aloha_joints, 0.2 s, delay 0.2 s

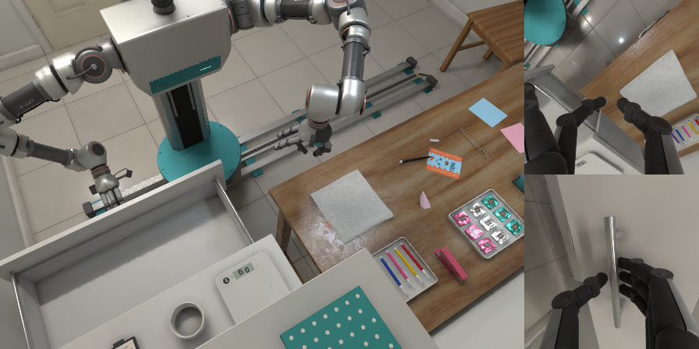R joints 34 87 -113 125 -65 -64 136, 366 -404 665, 91 0 -42, 42 0 91, 16, tips 0 -15 144, 23 16 146, 0 19 147, -23 16 146. L joints 117 32 -117 79 -65 84 84, 600 200 926, 0 0 -100, 71 70 0, 15, tips 0 17 145, 23 -103 129, 0 -16 147, -23 -102 129. Torso joints 528. Base. Camera 1050 -231 1857, -42 25 -87, 49 87 1
[2.046, 0.566, -2.050, 1.378, -1.140, 1.458, 1.472, 0.12, 0.000, 0.017, 0.145, 0.023, -0.103, 0.129, 0.000, -0.016, 0.147, -0.023, -0.102, 0.129, 0.593, 1.512, -1.977, 2.187, -1.136, -1.109, 2.373, 0.13, 0.000, -0.015, 0.144, 0.023, 0.016, 0.146, 0.000, 0.019, 0.147, -0.023, 0.016, 0.146, 0.528, 0.000, 0.000, 0.000]

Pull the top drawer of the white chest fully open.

[2.047, 0.566, -2.050, 1.378, -1.140, 1.458, 1.472, 0.13, 0.000, 0.017, 0.145, 0.023, -0.103, 0.128, 0.000, -0.016, 0.147, -0.023, -0.103, 0.129, 0.573, 1.533, -1.988, 2.210, -1.163, -1.130, 2.377, 0.31, 0.000, -0.029, 0.144, 0.023, 0.029, 0.147, 0.000, 0.028, 0.147, -0.023, 0.028, 0.147, 0.528, 0.000, 0.000, 0.000]
